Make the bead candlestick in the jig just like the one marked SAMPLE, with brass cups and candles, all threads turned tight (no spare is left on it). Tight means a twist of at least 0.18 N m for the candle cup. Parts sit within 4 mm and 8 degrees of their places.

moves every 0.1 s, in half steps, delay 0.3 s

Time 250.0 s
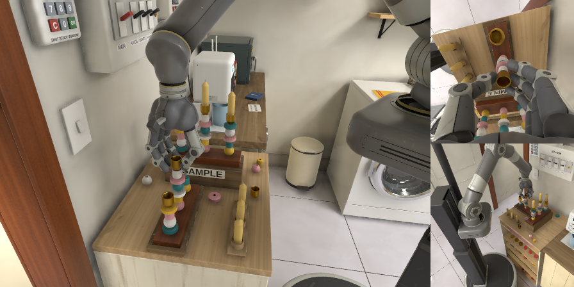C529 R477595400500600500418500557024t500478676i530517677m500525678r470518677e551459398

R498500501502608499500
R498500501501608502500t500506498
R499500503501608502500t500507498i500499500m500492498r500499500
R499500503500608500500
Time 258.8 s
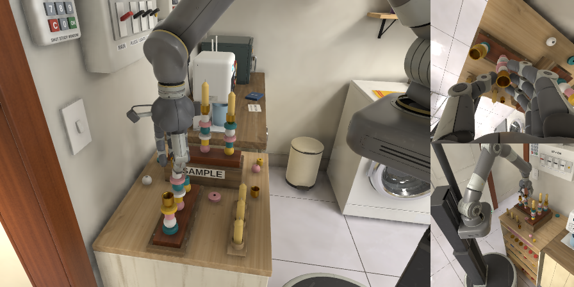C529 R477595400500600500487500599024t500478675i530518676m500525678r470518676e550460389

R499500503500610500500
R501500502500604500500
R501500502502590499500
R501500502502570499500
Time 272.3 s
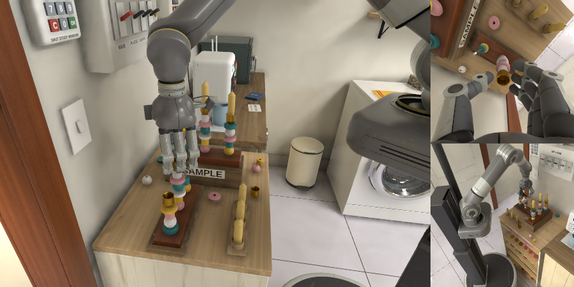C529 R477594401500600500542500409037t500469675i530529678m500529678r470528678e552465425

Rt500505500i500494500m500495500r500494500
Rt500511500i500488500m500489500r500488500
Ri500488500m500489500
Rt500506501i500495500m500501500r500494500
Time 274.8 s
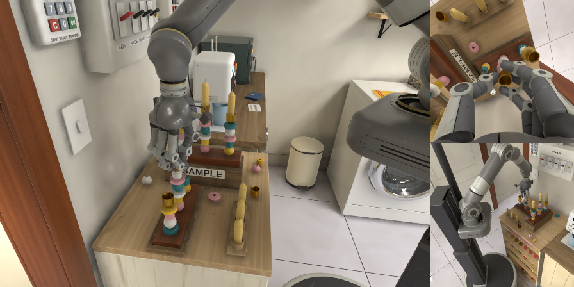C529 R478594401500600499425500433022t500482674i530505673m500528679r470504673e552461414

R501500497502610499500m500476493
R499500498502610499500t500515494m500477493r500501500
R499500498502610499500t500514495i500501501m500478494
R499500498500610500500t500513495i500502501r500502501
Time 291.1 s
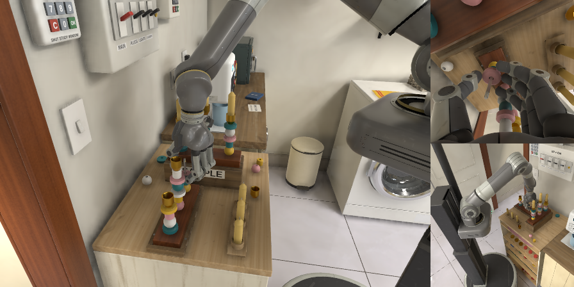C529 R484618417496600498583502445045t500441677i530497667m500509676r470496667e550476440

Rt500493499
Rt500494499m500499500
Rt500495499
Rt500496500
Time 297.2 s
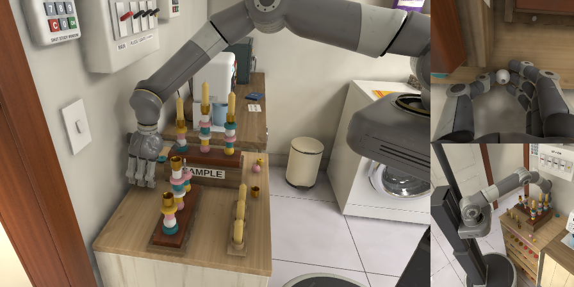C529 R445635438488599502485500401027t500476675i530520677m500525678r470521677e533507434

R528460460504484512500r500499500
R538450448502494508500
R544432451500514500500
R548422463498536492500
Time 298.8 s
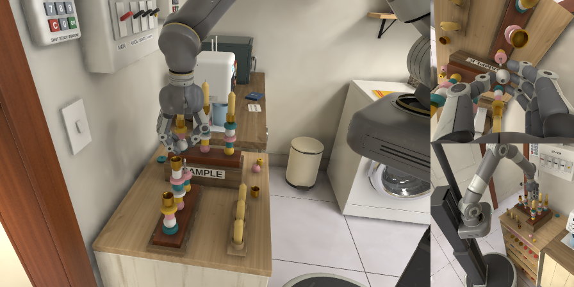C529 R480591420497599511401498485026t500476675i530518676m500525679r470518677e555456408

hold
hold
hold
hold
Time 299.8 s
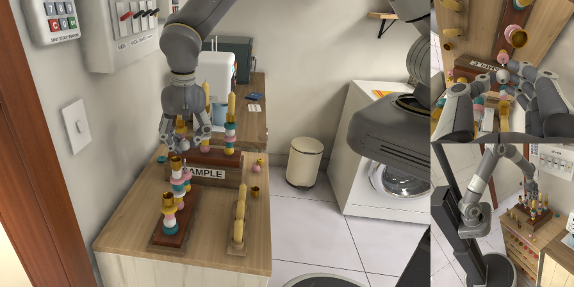C529 R480592420498599512401499489026t500476675i530518676m500525679r470518677e554457407

R500520500
R502520499t500505499m500490497
R501522502
R501528502
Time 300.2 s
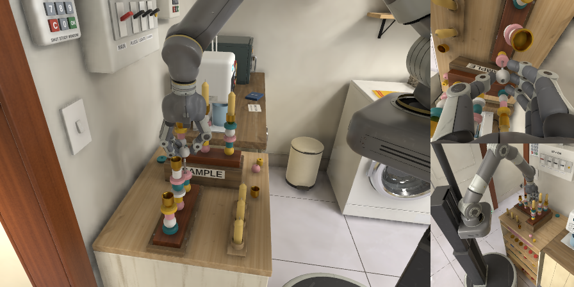C529 R480598420496599511401497489026t500476675i530518676m500525679r470518677e552459408

R500538500
R500542500t500505499
R500540500t500504499m500491497
R500526500r500501500
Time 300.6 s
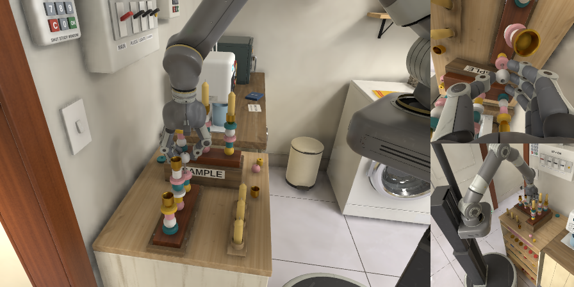C529 R480604420496599511401497489026t500475675i530518676m500525679r470518677e548463409

R500512500t500504499i500501501m500492498
Rt500503499m500493498
Rm500492498
hold
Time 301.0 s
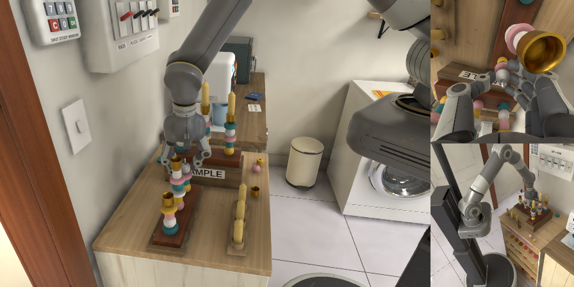C529 R480611420496599511401497489026t500475676i530518676m500525678r470518677e545466409

hold
Rt500502500m500496499
Rt500501500m500501500
Rt500499500i500502500m500502500r500502500
Rt500497500i500503500m500503500r500503500
Rt500496500i500505500m500504500r500505500
Rt500492500i500510501m500506500r500509501
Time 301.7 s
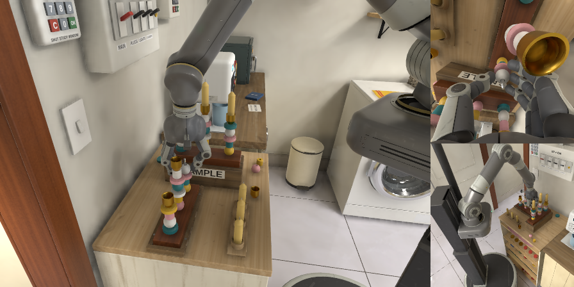C529 R480611420496599511401497489029t500474676i530519677m500526679r470519677e545466409

Rt500494500m500504500r500509501
Ri500507501r500508501
Ri500504500
hold
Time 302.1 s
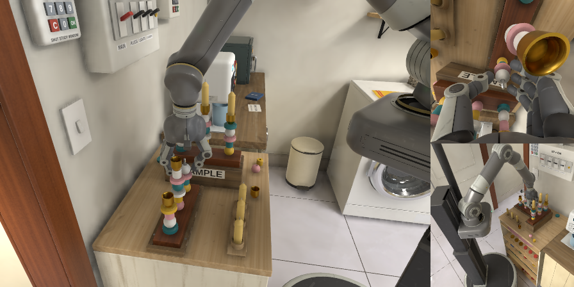C529 R480612420496599511401497489040t500468676i530527678m500531679r470527677e545466409

R500494500
R500484500m500500499
R500468500
R500450500
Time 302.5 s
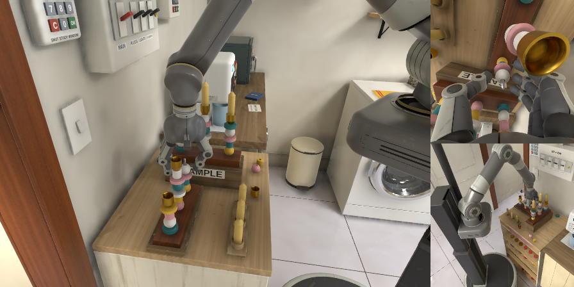C529 R480611420496599511401497489042t500466676i530531678m500531679r470531678e546466409

R500444500
R500456500
R500474500
R500486500
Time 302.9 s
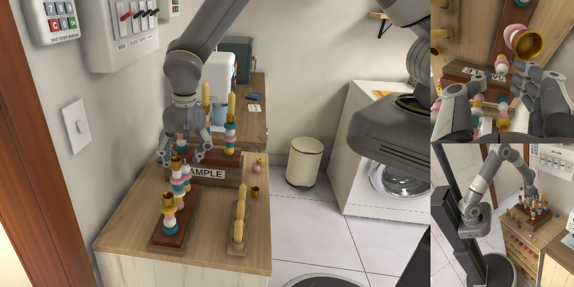C529 R480600420495599511401497488042t500466676i530531678m500531678r470531678e550461408

hold
hold
hold
Rt500493500i500497501m500497501r500497501
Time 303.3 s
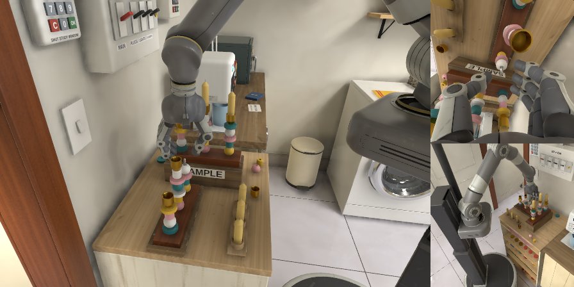C529 R480597420496599511401497489042t500466676i530531678m500531678r470531678e552459408

Rt500491501i500494499m500494499r500494499
Rt500491501
Rt500491501i500494499m500494499r500494499
Rt500491500i500494498m500494498r500494498
Rt500491500i500494498m500494498r500494498
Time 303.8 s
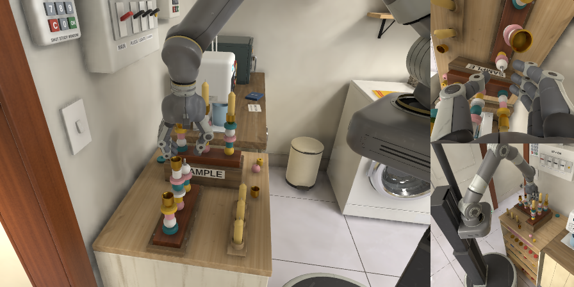C529 R480598420496599511401497489045t500458677i530526677m500526677r470526677e552459408

Rt500491500i500494498m500494498r500494498
Rt500491500i500494498r500494498
Rt500491500i500494498m500496500r500494498
Rt500491500i500494498m500496500r500494498
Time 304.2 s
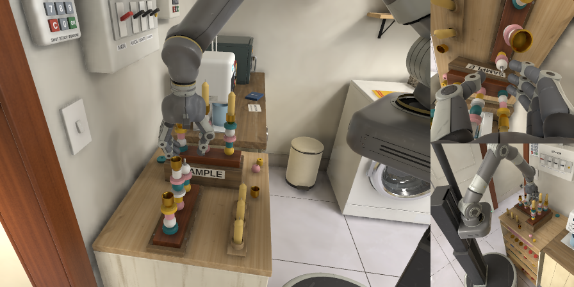C529 R480598420496599511401497489047t500450677i530520676m500520675r470520675e552459408

Rt500491500i500494498m500496500r500494498
Rt500491499i500494498m500495499r500494498
R501498502t500491499i500494498m500495499r500495498
R499488503t500492499i500495498m500495499r500495498
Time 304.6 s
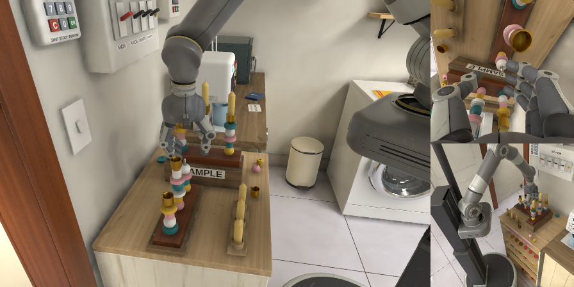C529 R480598420496599511401497489052t500440677i530514674m500516675r470513673e552459408

R500474504500502500500t500494499i500495498m500495498r500495498
R501446511499506498500t500495499i500495498m500495498r500495498
R503418519498508496500t500496499i500495498m500495498r500496498
R504398529495510496500t500497500i500496499m500496499r500496499
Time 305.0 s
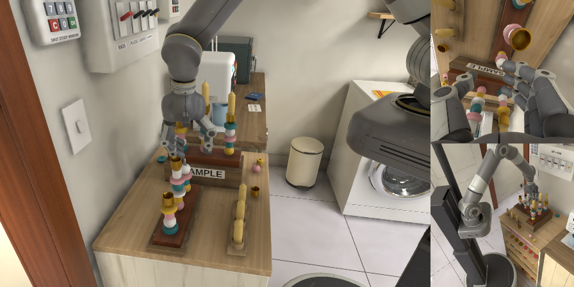C529 R480595420496599511401497489056t500432676i530507671m500510674r470507671e554457408

R506392537494514494500i500496498m500496499r500496499
R509392547494518492500i500496498m500496499
R514396556495520491500t500498501i500496499m500496499r500496499
R520406567495522491500t500499500i500496499m500496499r500496498
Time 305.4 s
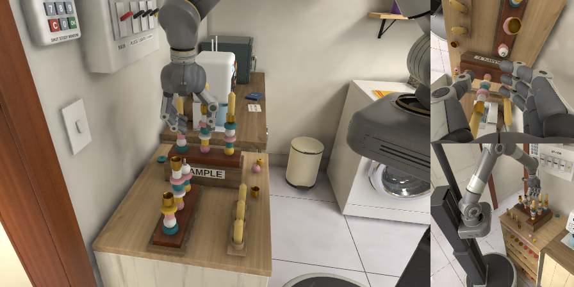C529 R481574427499600508400500498054t500428676i530502670m500505672r470503669e563450410

R523420576494528494500t500499500i500496499r500496498
R521444586494534494500r500497499
R520470589494538494500
R514502590494546494500
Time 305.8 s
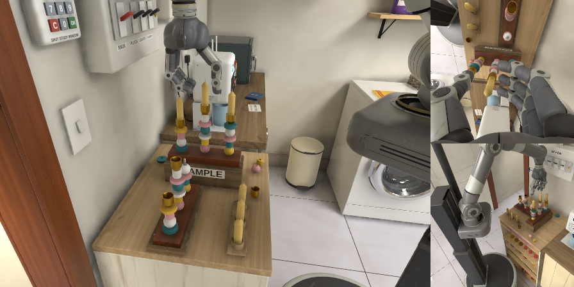C529 R485553441505600504401504515051t500427676i530498668m500501671r470498668e570446413

R510528586495552496500
R504552584496558497500
R500570577495564498500
R495582566496568500500
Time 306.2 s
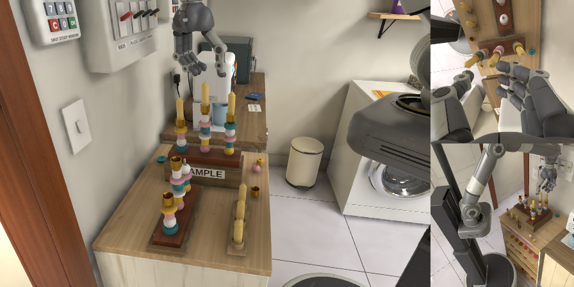C529 R489552460509600497413509548051t500427676i530496667m500500671r470497667e566451421

R490590558497570499500
R488592545496572500500e459556529
R483592536496572502500e463554524
R477592528496572502500
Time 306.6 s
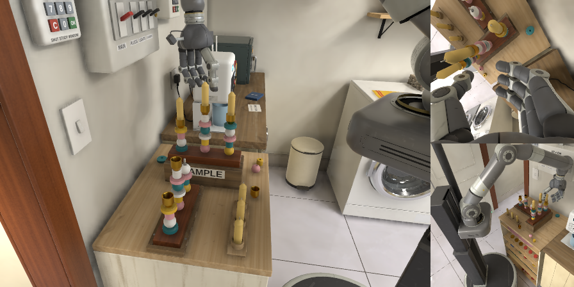C529 R487572476507599487454514588051t500427676i530496667m500500671r470497667e557462431

R473594521496574502500
R469596514498574501500
R464594508500572500500
R454594500500570500500
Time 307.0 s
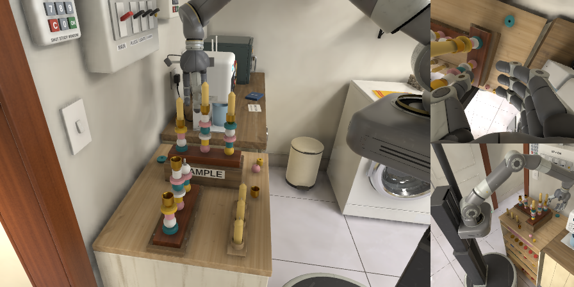C529 R483590482500598482502518598051t500427676i530496667m500500671r470497667e549476437

R447594494502566499500
R439592487503560496500
R433588481502554495500
R439578479501542493500
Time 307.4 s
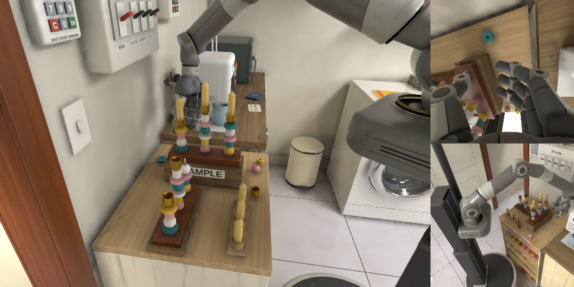C529 R471614482493598484558517580051t500427676i530496667m500500671r470497667e540491437

R452564483502530495500
R471542488502518499500
R486522494
R495508498501502502500
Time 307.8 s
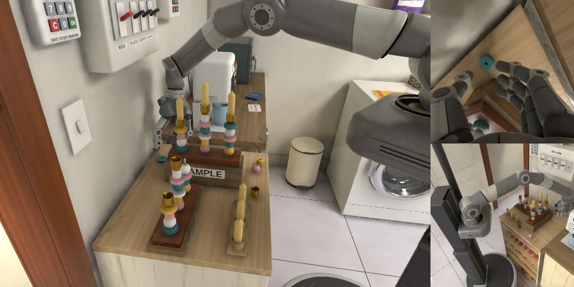C529 R460630479494599486579513560051t500427676i530496667m500500671r470497667e532512434

R499504498
hold
hold
hold
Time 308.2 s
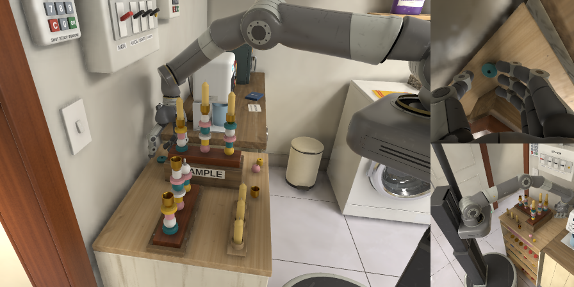C529 R458632478494599487581513558051t500427676i530496667m500500671r470497667e531516434

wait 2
R500506500
R500514500
R499524498
R499528498
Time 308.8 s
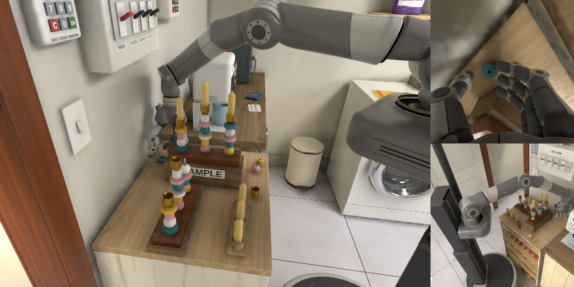C529 R458632478493599487580513558051t500427676i530496667m500500671r470497667e531516434

R502526499
R502518499
R500510500
R500504500
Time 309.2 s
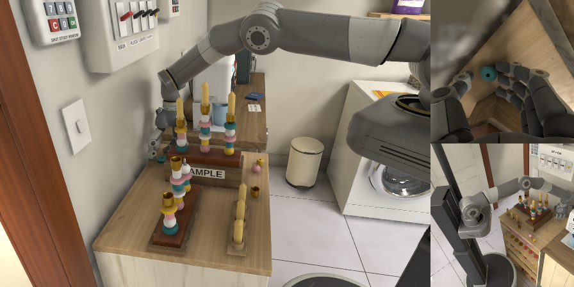C529 R458638478493599487580513558051t500427676i530496667m500500671r470497667e531521435

R500504500
hold
hold
Rt500509502m500499500
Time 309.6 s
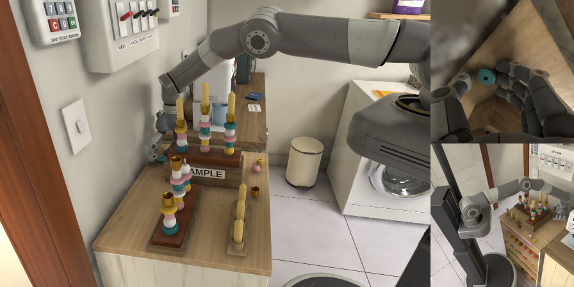C529 R458639478493599487580513558049t500427676i530496667m500499670r470497667e531521435

hold
Rt500509502
Rt500507501
Rt500508501
Rt500508501
Rt500508501
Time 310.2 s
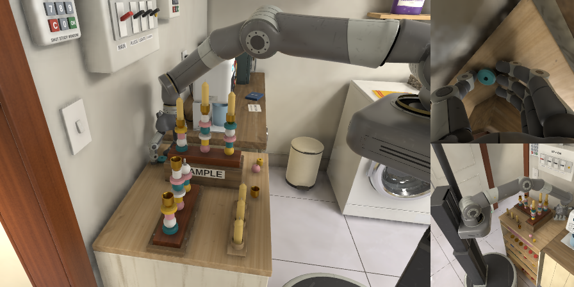C529 R458639478493599486580514558039t500436678i530496667m500498670r470497667e531521435

Rt500507500
Rt500505500
Rt500503499m500500499
Rt500502499m500499499
Rt500501499
Rt500502499
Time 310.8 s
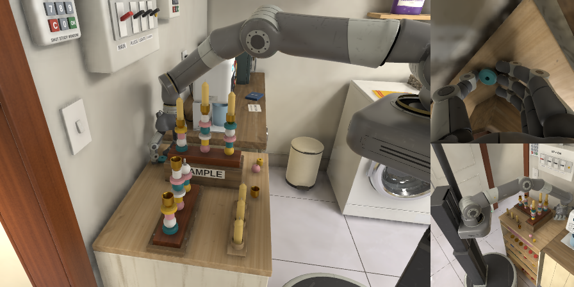C529 R458639478492599486580514558037t500438678i530496667m500499670r470497667e531521435

Rt500503499
Rt500506500
R500500500t500508500
R500496500t500510500
R501492502t500510500
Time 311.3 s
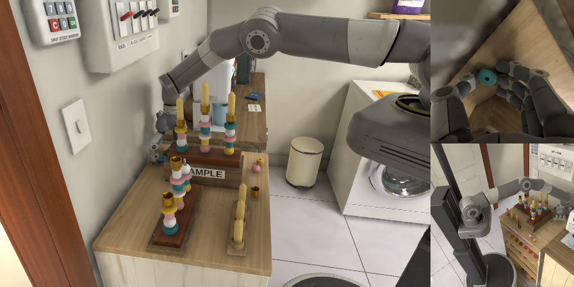C529 R458639478493599486580514558037t500438676i530496667m500498669r470497667e531521435

Rt500510500
R502492499t500510500
R504478500
R511460503501502502500
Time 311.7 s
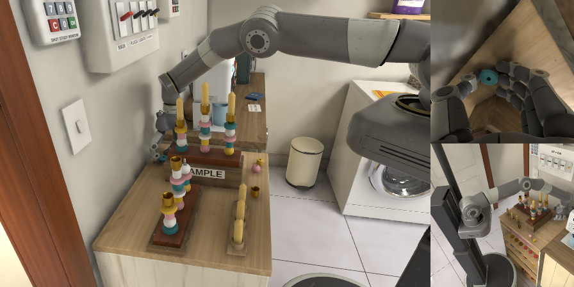C529 R458638478493599487580513558035t500443676i530496667m500502671r470497667e531521435

R525434509502506504500t500506499
R540412510503510505500t500504499
R546398509504512507500
R548396506503510505500
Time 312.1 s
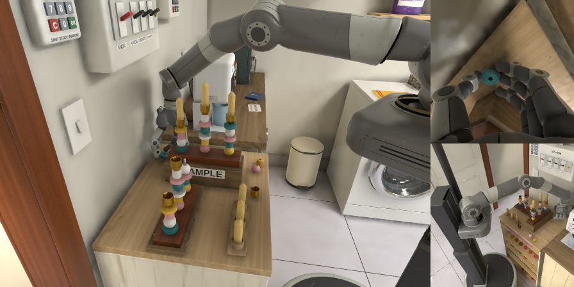C529 R460632479492599487581514557035t500445677i530496667m500503672r470497667e532509433

R541392501504508503500
R533388494504506500500
R523386483504504495500
R515388474503502494500
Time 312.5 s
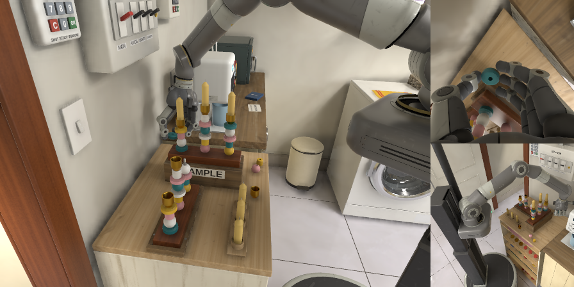C529 R471607480485599492585517550035t500445676i530496667m500503672r470497667e539483428

R508390464502500492500
R504392457502500492500
R499398444502500492500
R497408431502498492500
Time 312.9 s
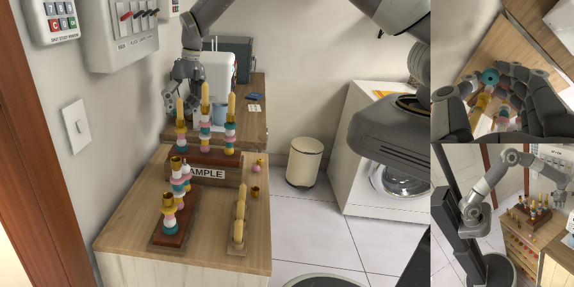C529 R475585476487599495586514549035t500445676i530496667m500503672r470497667e547467418

R495428419502496492500
R495448410501494493500
R496478407501492493500
R498508408500488491500
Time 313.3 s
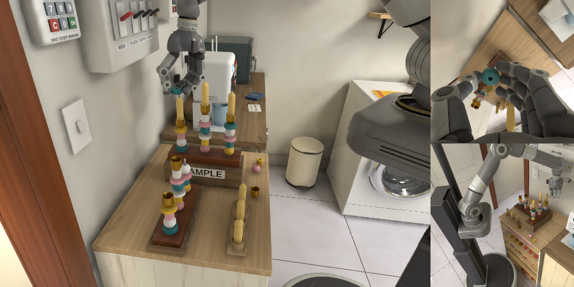C529 R475562460492600498586509551035t500445676i530496667m500503672r470497667e554457406

R505540411498484492500
R513564418496482493500
R525582432494480494500
R534592450495480496500
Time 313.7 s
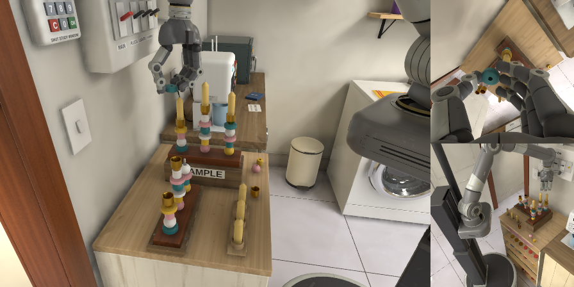C529 R475561442496600498582505557035t500445676i530496667m500503672r470497667e556454397

R537588467495482498500
R535576481495486498500
R524550494496492500500
R512526496
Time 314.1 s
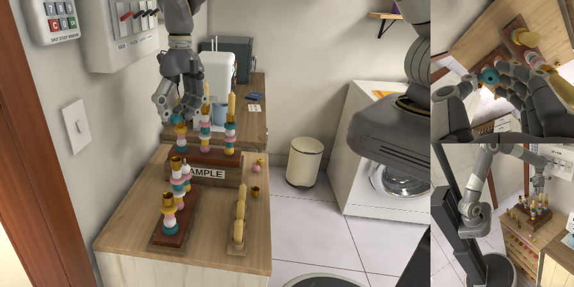C529 R481580428501600494573503568035t500445676i530496667m500503672r470497667e553457395

R506510499
hold
R501500502500498500500
hold
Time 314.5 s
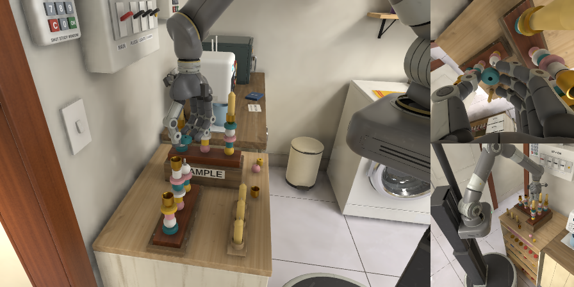C529 R485590426502600492569505572035t500445676i530496667m500503672r470497667e552458396

R500500500
hold
hold
hold
